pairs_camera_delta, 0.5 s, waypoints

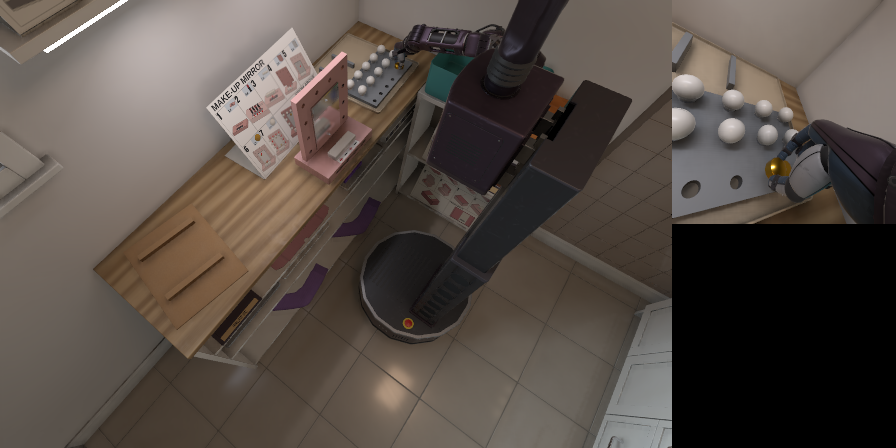R 244 -625 1344, 4 42 90, -27 -87 42, 9, tips 12 24 104, 15 55 105, 5 37 53, -8 34 49, -18 33 44. Base. Camera 1817, -4 -43 -90

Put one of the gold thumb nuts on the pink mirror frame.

position x=+37 y=+14 z=-38 rotation rx=-0.2 ry=+0.0 rz=+0.0 grip=-9 thumb thumb_x=+6 thumb_y=+27 thumb_z=-11 index index_x=+2 index_y=-25 index_z=-11 middle middle_x=+0 middle_y=+0 middle_z=+0 ring ring_x=+0 ring_y=+1 ring_z=-1 little little_x=+0 little_y=+1 little_z=-1 | base forward=+0 left=+0 turn_left=+0.0
